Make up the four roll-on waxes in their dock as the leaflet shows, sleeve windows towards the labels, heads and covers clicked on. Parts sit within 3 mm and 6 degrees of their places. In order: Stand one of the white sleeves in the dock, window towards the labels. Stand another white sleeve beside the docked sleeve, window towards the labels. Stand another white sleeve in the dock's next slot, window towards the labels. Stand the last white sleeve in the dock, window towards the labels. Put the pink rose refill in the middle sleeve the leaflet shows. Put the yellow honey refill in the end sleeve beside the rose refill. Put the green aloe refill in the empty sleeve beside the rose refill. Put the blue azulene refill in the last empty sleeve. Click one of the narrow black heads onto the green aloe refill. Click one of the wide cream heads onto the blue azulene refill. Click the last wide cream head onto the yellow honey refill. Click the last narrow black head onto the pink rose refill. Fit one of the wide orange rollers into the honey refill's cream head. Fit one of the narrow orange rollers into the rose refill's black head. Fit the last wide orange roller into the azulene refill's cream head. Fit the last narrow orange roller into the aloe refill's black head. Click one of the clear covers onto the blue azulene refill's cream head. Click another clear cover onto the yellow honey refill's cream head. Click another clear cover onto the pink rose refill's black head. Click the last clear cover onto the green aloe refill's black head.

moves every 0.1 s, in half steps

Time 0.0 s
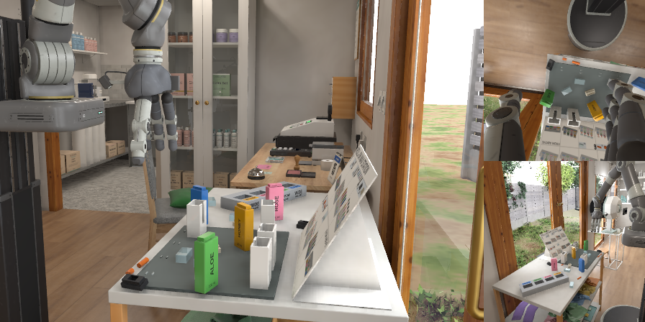C510 R448539503500600500507500600153t500408676i530590678m500590678r470590678e394405555

hold
B501500504
B503500515
B506500530
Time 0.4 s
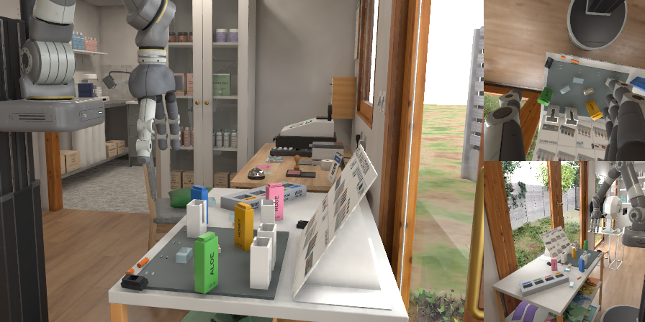C510 R451539506500600500504500600153t500408676i530590678m500590678r470590678e395405556

R503500503 B510500545
B512501556
R503500503 B514501564
B515501569
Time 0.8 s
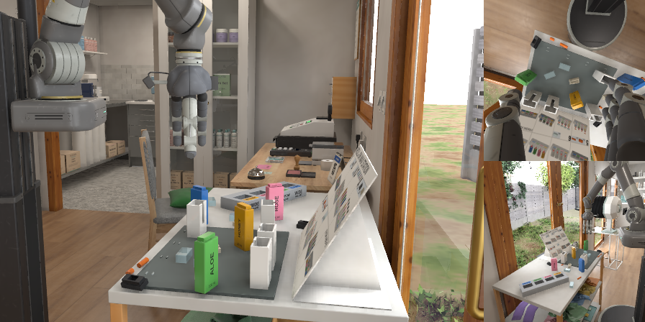C510 R470539526500600500486500599153t500408676i530590678m500590678r470590678e405405564

B515501571
B514501569
B514501563
B512501555
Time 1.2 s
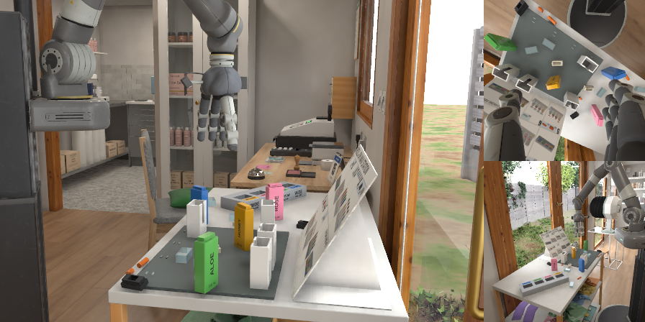C510 R486539552500600500466500594153t500408676i530590678m500590678r470590678e415405576

B509501544
B507500530
R497500497 B504500515
R498500496
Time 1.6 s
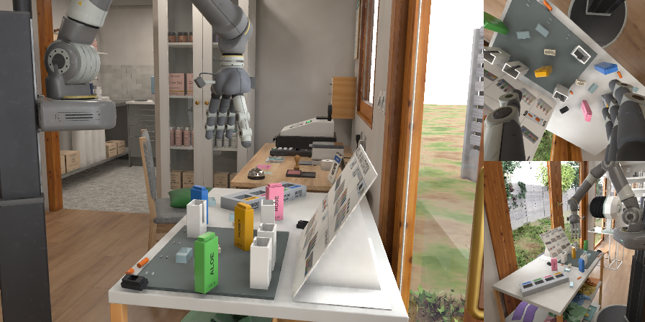C510 R490539563500600500459500591153t500408676i530590678m500590678r470590678e419405583

hold
hold
hold
R501500498t500501500i500499500m500499500r500499500
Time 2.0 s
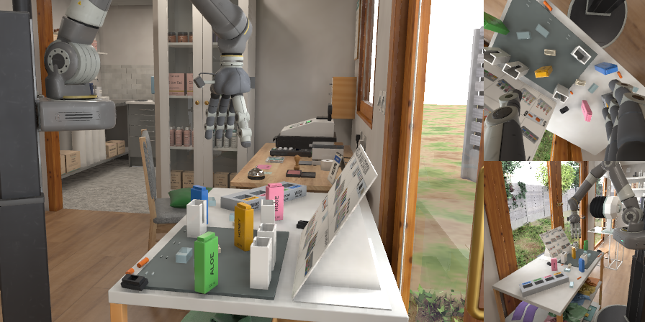C510 R490539562500600500459500591153t500408676i530590678m500590678r470590678e418405583

R504498480500504500500t500509500i500491500m500491500r500491500
R510498461500512500500t500512500i500488500m500488500r500488500
R513508448500524500500t500511499i500489499m500489499r500489499
R514518441500534500500t500508499i500490499m500490499r500490499
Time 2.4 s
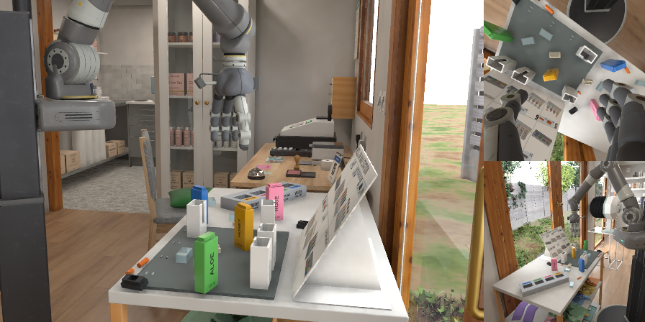C510 R492540553500600500472500596134t500420676i530577678m500577678r470577678e421406580

R515524439500546500500t500507500i500489500m500489500r500489500
R515524439500554497500t500507500i500488500m500488500r500488500
R514526441500558497500t500507500i500488500m500488500r500488500
R514528441498560499500t500507499i500488500m500488500r500488500
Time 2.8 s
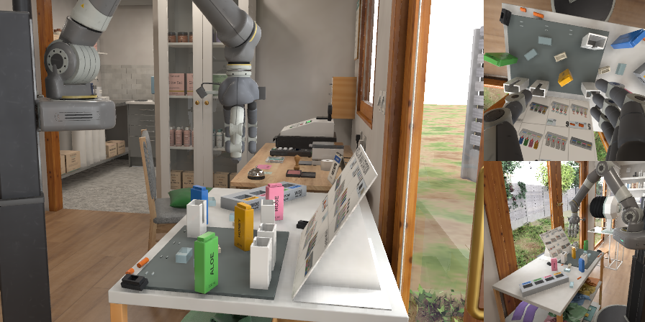C510 R495545540500600501513499599112t500428676i530563678m500563678r470563678e428411576

R515528442498558499500t500508499i500488500m500488500r500488500
R515528442500558497500t500508499i500488500m500488500r500488500
R514528441500558497500t500509500i500488500m500488500r500488500
R514528441500558497500t500510500i500488500m500488500r500488500
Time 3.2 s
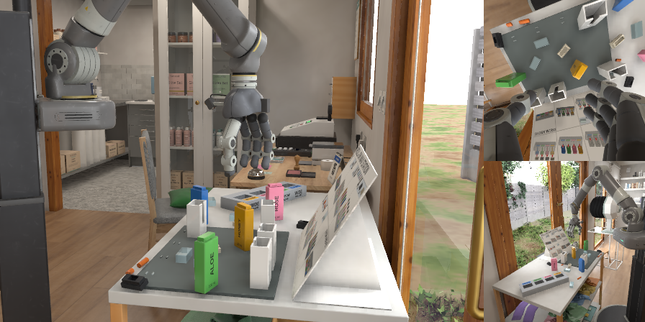C510 R499552527501600500556499583090t500436676i530549678m500549678r470549678e436418572

R514530441498558499500t500511500i500488500m500488500r500488500
R512530442500558500500t500511500i500489500m500489500r500489500
R514530444501558498500t500511500i500495500m500495500r500495500
R514532441500558497500t500512500i500496500m500496500r500496500
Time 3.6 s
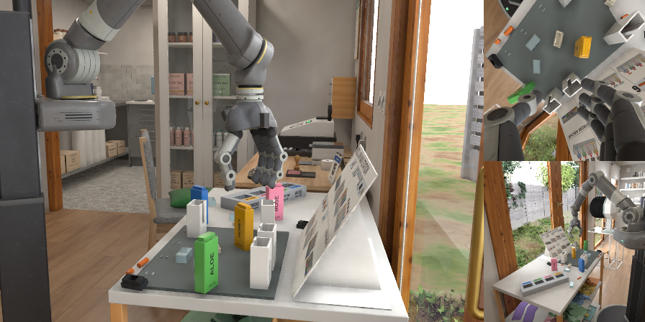C510 R502559514501600500586499550067t500448676i530538678m500538678r470538678e444427567

R514532441500558497500t500512500
R514532444500558497500t500507500i500499500m500499500r500499500
R513532445500558497500t500505499i500496499m500496499r500496499e533550486
R513534445500556497500t500503500i500499500m500499500r500499500
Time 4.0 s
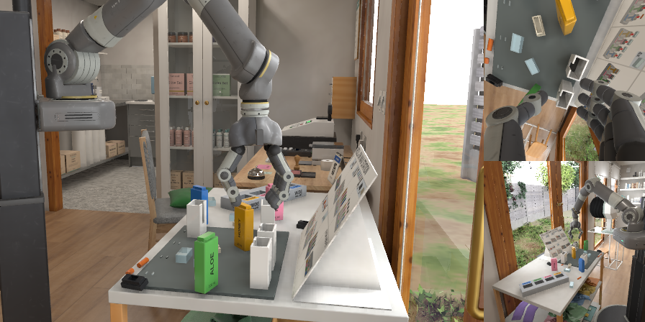C510 R505566501502600500600498507055t500457675i530536678m500536678r470536678e451438563

R514536446501546498500t500505500i500498500m500498500r500498500
R511538447501536498500t500512498i500495499m500495499r500495499
R509538455498522499500t500501500i500500501m500500501r500500501
R508534470498512499500t500500501i500502500m500502500r500502500
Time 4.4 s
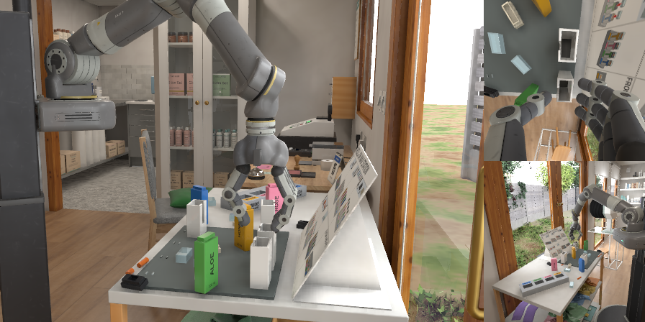C510 R508574490502600500599498483047t500464675i530534678m500534678r470534678e456450557

R505520485t500497501
R501506496m500502500r500502500
Ri500501500
hold
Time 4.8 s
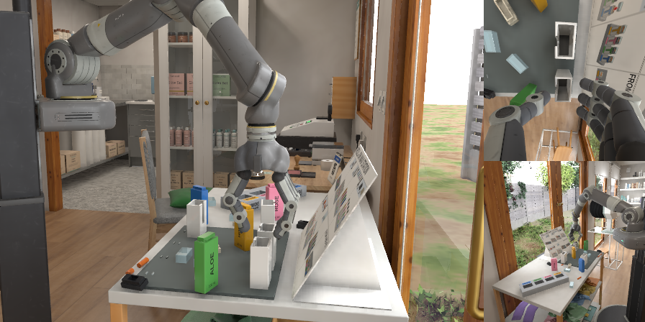C510 R508576489503600500598497482052t500462676i530536678m500536678r470536678e456452555

hold
hold
R500514500
R500528500
R500538500
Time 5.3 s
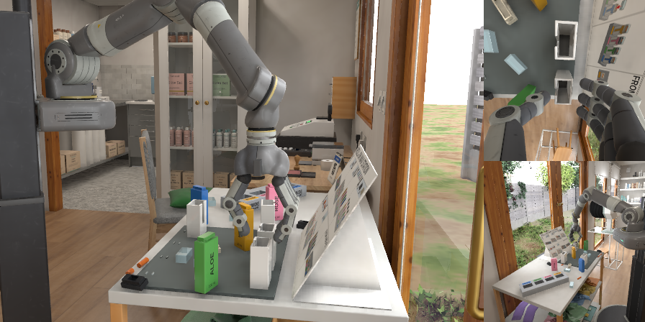C510 R508579489503600500598497482052t500462676i530536678m500536678r470536678e457454555

R498538499498498499500
R497536500
R499528502
R500516503
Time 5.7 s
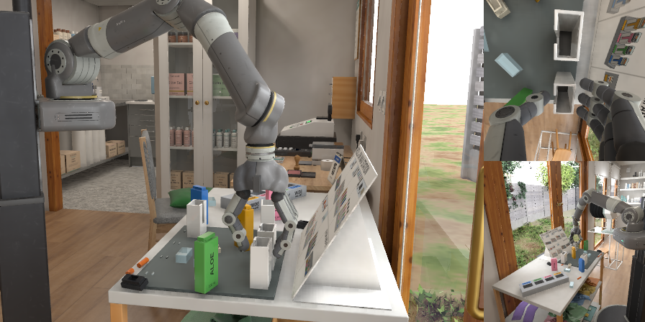C510 R508587489503600499598497483052t500462676i530536678m500536678r470536678e458459553

hold
hold
R500500500t500504500i500496500m500496500r500496500
Rt500505500i500495500m500495500r500495500
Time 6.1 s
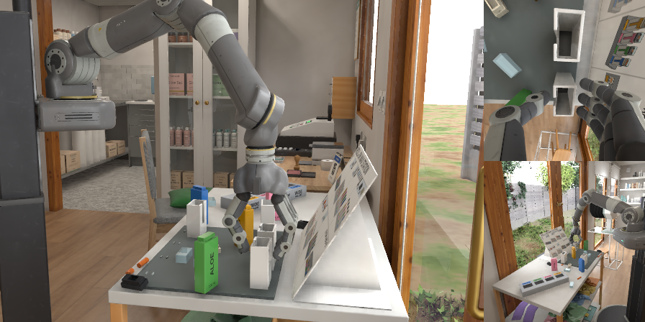C510 R508587489503600499598496483051t500462676i530536678m500536678r470536678e458459553

Rm500495500r500495500
Rt500505500i500495500m500495500r500495500
Rt500505500i500496500m500495500r500495500
Rt500505500i500496500m500495500r500495500
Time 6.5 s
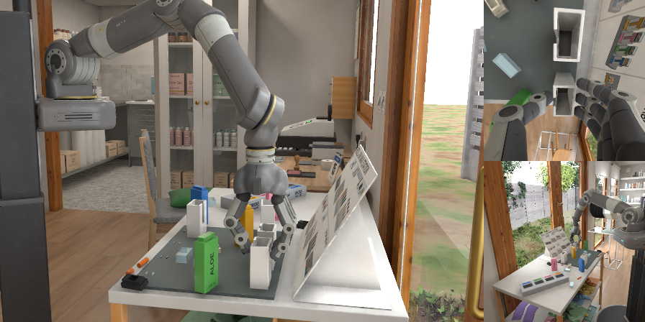C510 R508587489503600499598496483039t500468676i530530678m500529678r470529678e458459553

Rt500505500i500496500m500495500r500495500
Rt500505500i500496500m500495500r500495500
Rt500499500i500496500m500501500r500501500
Rt500504499i500499500m500498499r500498499
Rt500513496i500495499m500494498r500494498
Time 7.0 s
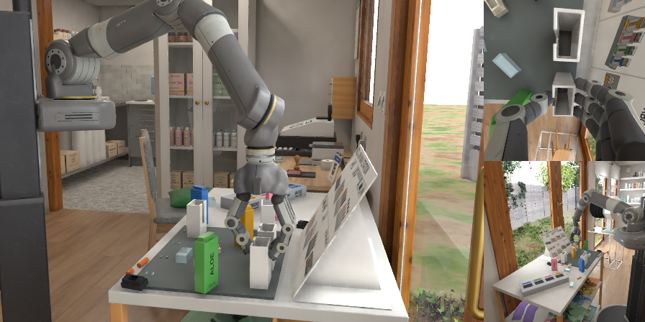C510 R508587489503600499598496483033t500470676i530526678m500526678r470526678e458459553

Rt500522492i500491497m500489497r500489497
Rt500523491i500489496m500487496r500487496
R500496500i500488496m500487496r500487496
R500478500
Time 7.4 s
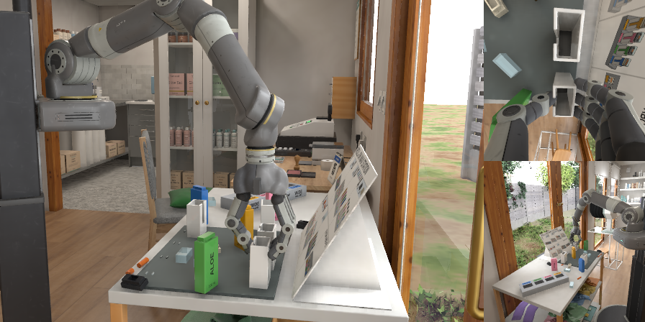C510 R508587489503600499598497483029t500473675i530526678m500526678r470526678e458459553

R500460500
R499452502
R499458502
R500474500
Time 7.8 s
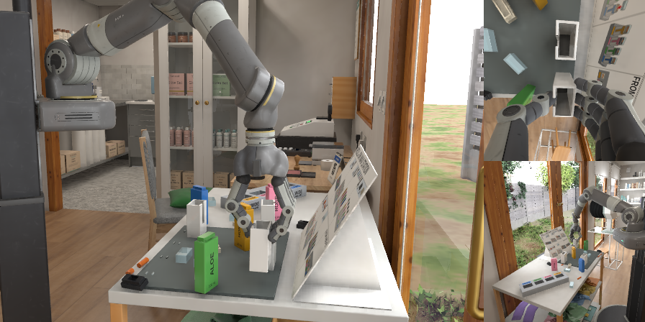C510 R508578489504600499598496483029t500473675i530526678m500526678r470526678e456453555

hold
hold
hold
R500476503500498500500
R499450510500496500500
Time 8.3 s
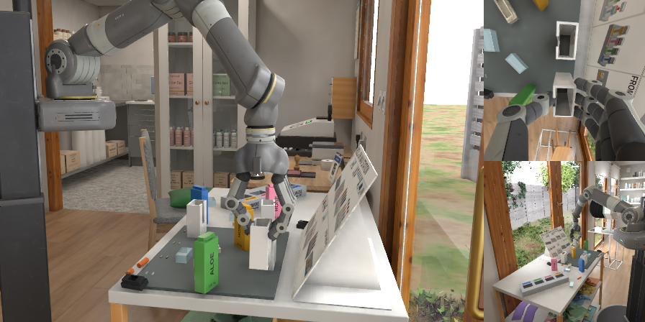C510 R508576489503600499599496484029t500473675i530526678m500526678r470526678e456451555

R498424530500486500500
R496412554502474501500
R496420581502460501500e473424553
R492440601502450504500
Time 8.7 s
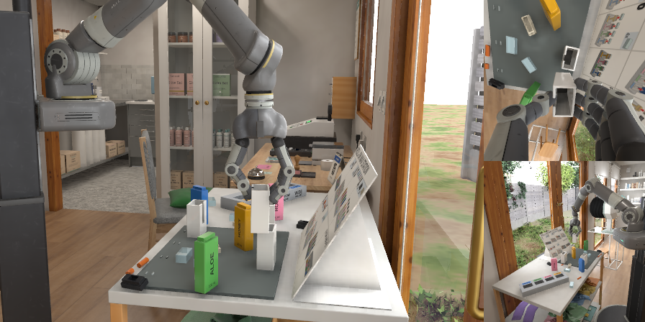C510 R507559500504600500600496503029t500473675i530526678m500526678r470526678e450436564

R493460615502442504500
R495476620503438503500
R494488621503436503500
R493496623503436503500
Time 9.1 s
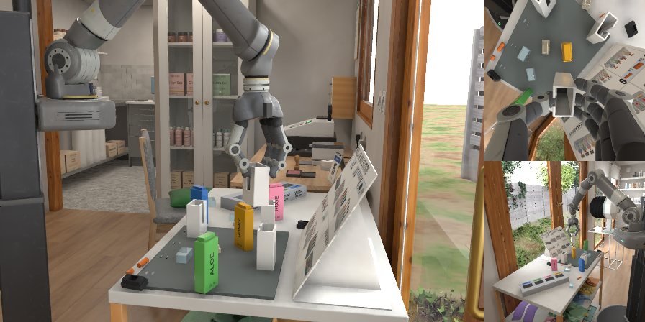C510 R506552526502600502588497547029t500473675i530526678m500526678r470526678e443424574

R493504623504438501500
R494508621504438501500
R494512618504436501500
R494516621506436500500
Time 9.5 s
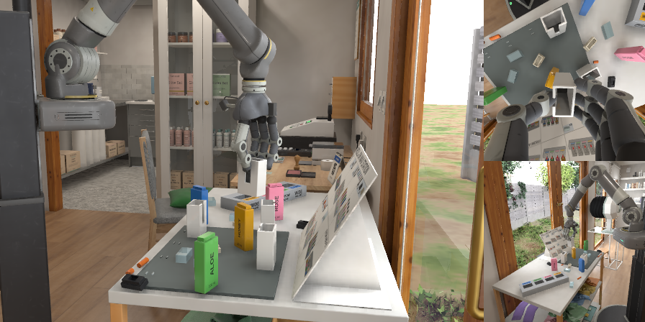C510 R504554553500600505556496583029t500473675i530526678m500526678r470526678e439418581

R494518621506438500500
R494518618506438500500
R494520618505438497500
R492522620505438497500e505502528
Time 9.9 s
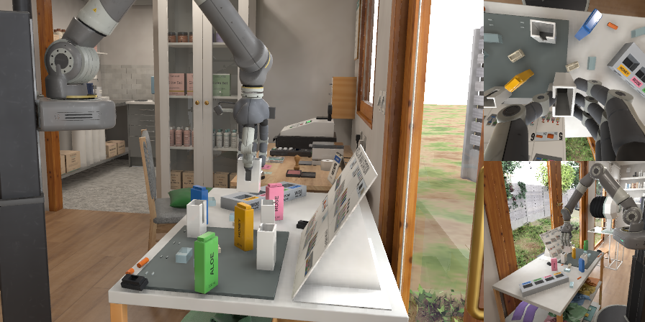C510 R503559579498600508511492599029t500473675i530526678m500526678r470526678e438417586

R492522620507438495500e509506529
R492522620507438495500
R494522618507438495500
R493524615507440495500
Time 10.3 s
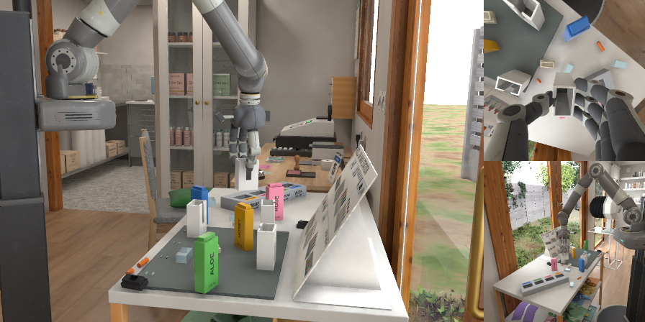C510 R501564606497599511463489592029t500473675i530526678m500526678r470526678e441419592

R492526617507444495500
R495526617507450495500
R493528615505462497500
R493530607503474497500
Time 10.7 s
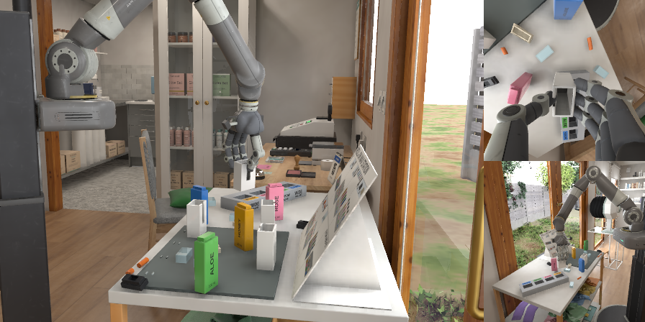C510 R499570632495599513431487572029t500473675i530526678m500526678r470526678e446424600

R495530580503486497500
R496526551
R499514523
hold
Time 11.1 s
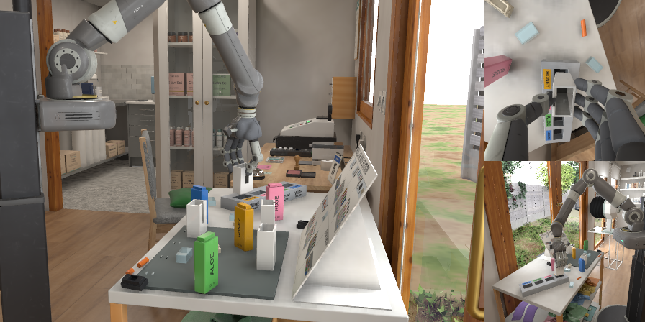C510 R499575644495599514427487567029t500473675i530526678m500526678r470526678e450428606

R500498500500500500500
hold
hold
R501508496502500501500
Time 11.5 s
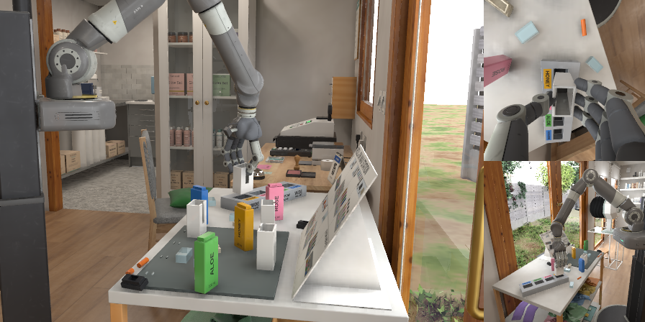C510 R499575645495599514427487567029t500473675i530526678m500526678r470526678e450428606

R501516493504502501500
R501518493
R500512494500500500500
R499508492
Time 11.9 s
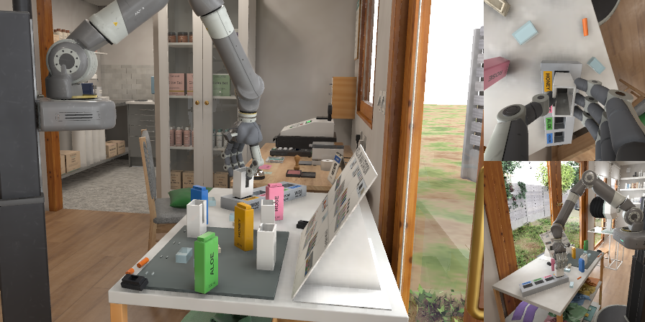C510 R499579643495599515427486567029t500473675i530526678m500526678r470526678e452430605

R498506490
R498506496494500500500
R499506507488500498500
R497508513484500497500
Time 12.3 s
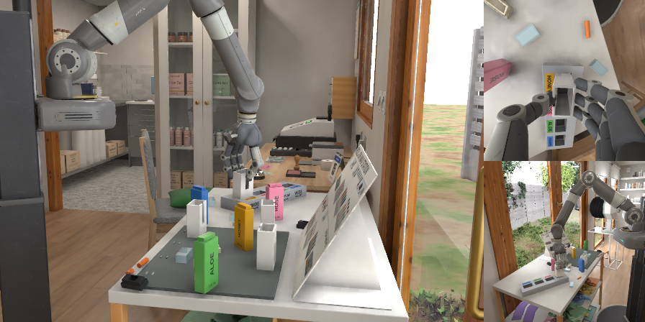C510 R499580643495599511427489567029t500473675i530526678m500525678r470525678e452431608

R498510512484500497500
R501516508490500499500
R500522506
R500520503498500499500
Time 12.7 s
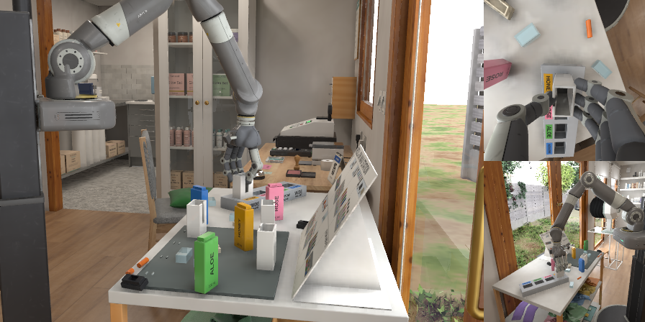C510 R498584645496600504427494568029t500473675i530526678m500525678r470525678e452433616

R499512502t500520493i500487496
R499506502
R500502500
hold
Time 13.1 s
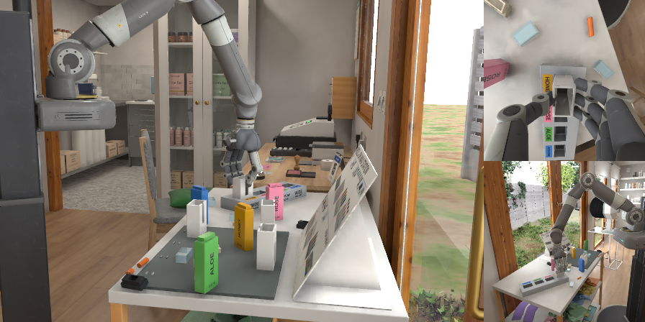C510 R498586645496600504427495568029t500473675i530525678m500525678r470525678e453434617

hold
Rt500516495i500491497m500490497r500490497
Rt500505498i500497499m500497499r500497499
Rt500499500i500501500m500501500r500501500
Rt500498500i500502500m500502500r500502500
Rt500497500i500503500m500503500r500503500
Rt500496500i500504500m500504500r500504500
Rt500493500i500507500m500507500r500507500
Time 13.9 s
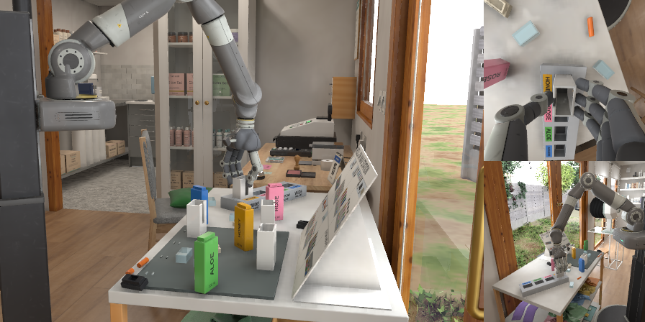C510 R498586645497600504427495568037t500469675i530529678m500529678r470529678e452434617

hold
hold
hold
hold
hold
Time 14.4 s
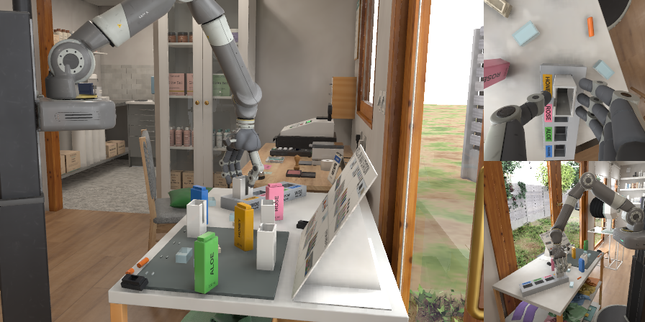C510 R498586645497600504427495568048t500464676i530535678m500535678r470535678e453434617

R500478500e487486502
R500454494500502500500t500498500i500502500m500502500r500502500e475470495
R503438466500508500500e471458475
R507436430499520502500
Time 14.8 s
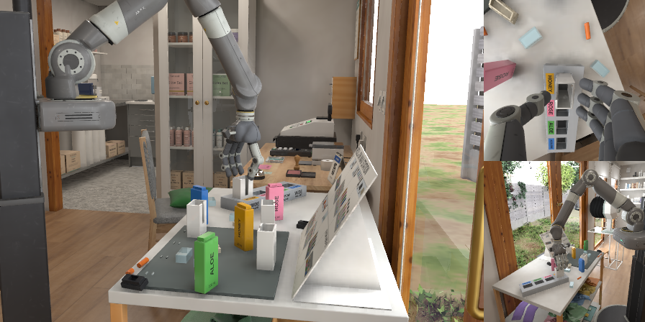C510 R499577642497600504429495570050t500462676i530536678m500536678r470536678e448428614

R511452401499538502500
R512472387499556502500
R512484381496568502500
R512490381496576502500
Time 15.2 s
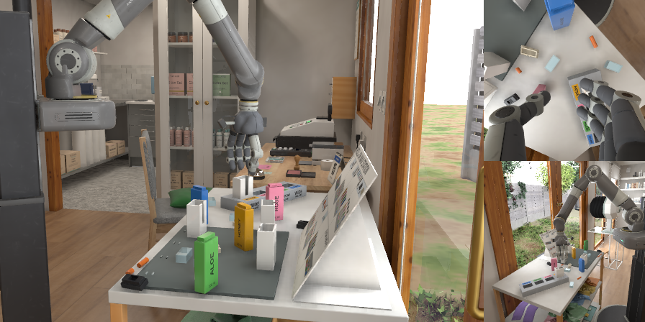C510 R501569618498600504461496592051t500462676i530536678m500536678r470536678e444422605

R512494381496578502500
R513494380497578500500
R513496380497578500500e505502478
R512500378497578500500
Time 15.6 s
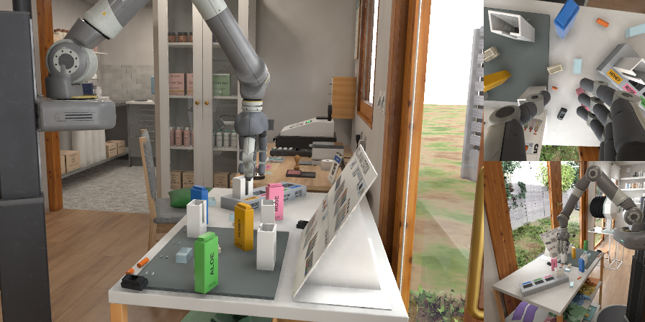C510 R504568592499600503521497598051t500462676i530536678m500536678r470536678e444422598

R512502381497578500500
R513502380497578497500
R513502380497578497500
R510502380498576499500
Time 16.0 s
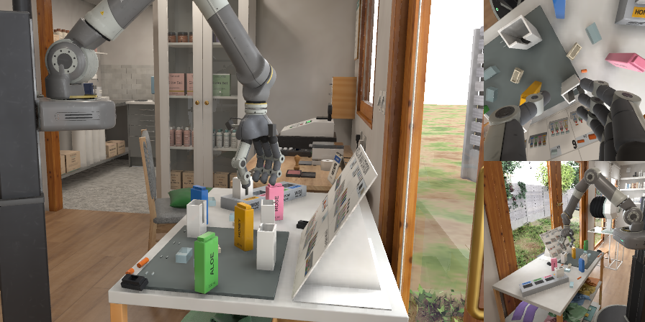C510 R507569565501600501573498568052t500462676i530536678m500536678r470536678e448425592

R510506380498576499500
R513506380500578497500
R512508381500576497500e529540469
R512512381500570497500
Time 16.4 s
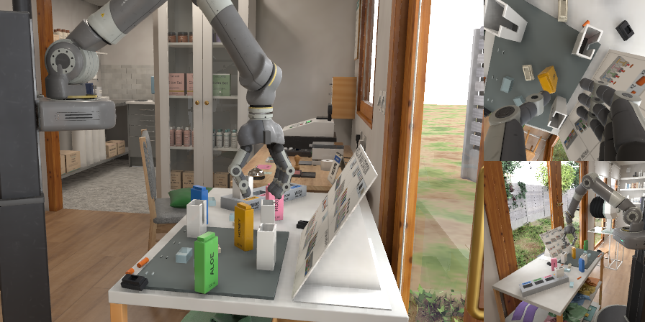C510 R509570539502600501599498515052t500462675i530536678m500536678r470536678e453433584

R511518386500556497500
R510522393500540497500
R508526420498522499500
R505528454
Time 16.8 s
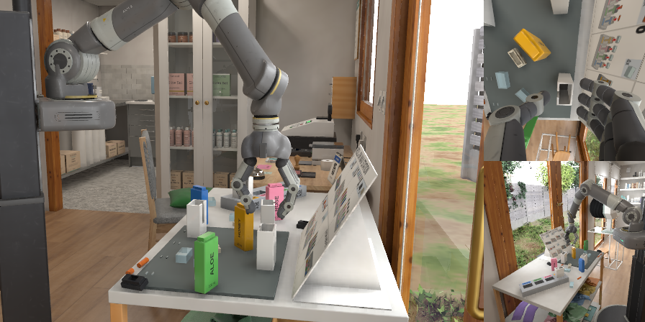C510 R512575516503600500598497483052t500462675i530536678m500536678r470536678e459444574

R503518481498500499500
hold
hold
hold
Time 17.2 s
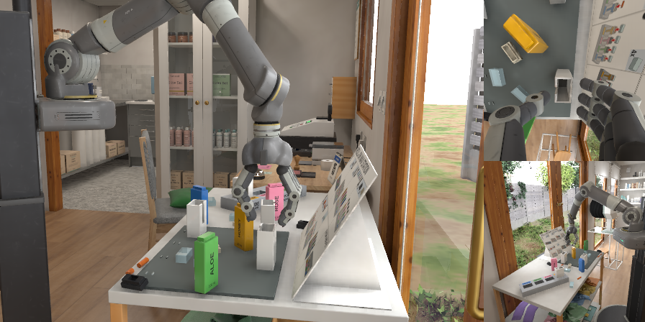C510 R512577514503600500598497482052t500462675i530536678m500536678r470536678e459446572

hold
hold
hold
R500500503
hold
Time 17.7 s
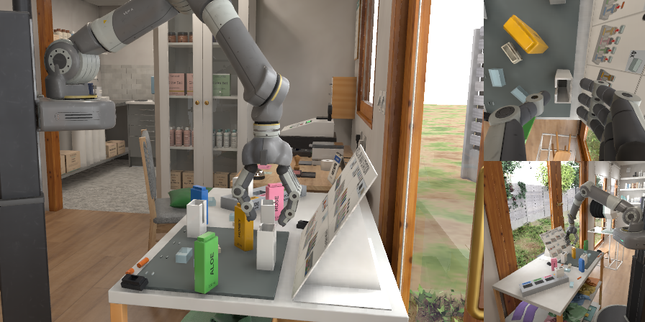C510 R512577514503600499598497483052t500462675i530536678m500536678r470536678e459446572

hold
R500498500
hold
R500510500
R500530500
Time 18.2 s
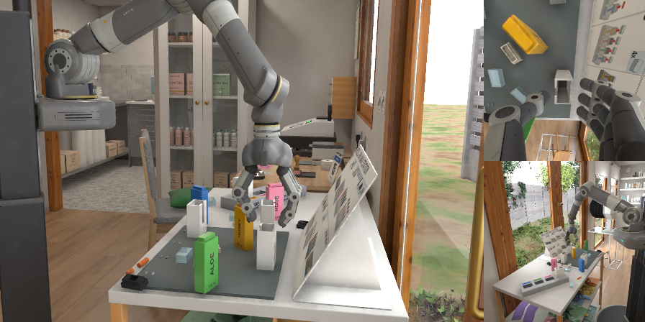C510 R512579514503600499598497483052t500462675i530536678m500536678r470536678e460446572

R500544500
R500546497
R498534499
hold
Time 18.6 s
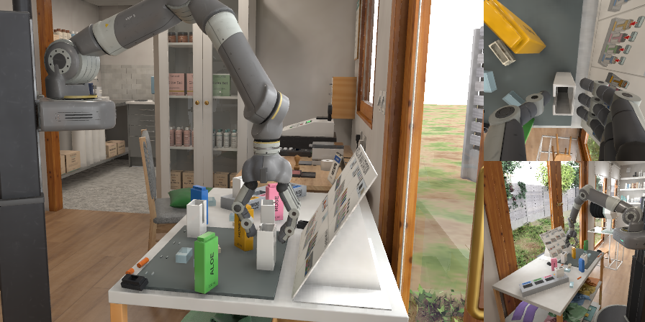C510 R512587514503600500598497483052t500462676i530536678m500536678r470536678e462452570

hold
R499500502
Rt500504500i500495500m500495500r500495500
R500500500
